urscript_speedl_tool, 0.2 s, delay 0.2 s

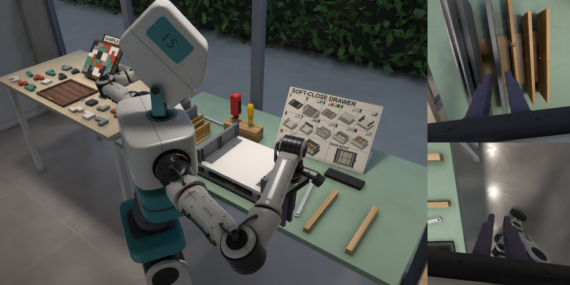R 182 813 791, -1 100 0, -76 0 -65, 18. L -231 897 1633, 0 100 0, 77 0 -64, 26. Base. Camera 1027, -2 56 83, 100 4 0

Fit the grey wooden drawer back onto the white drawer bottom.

speedl(in_tool([0.000, 0.000, 0.000, 0.00, 0.00, 0.00]), a=5) # right
rq_move(219) # right
speedl(in_tool([0.000, 0.000, 0.005, 0.00, 0.00, 0.00]), a=5) # left
rq_move(203) # left
set_base([0.000, 0.000, 0.00])
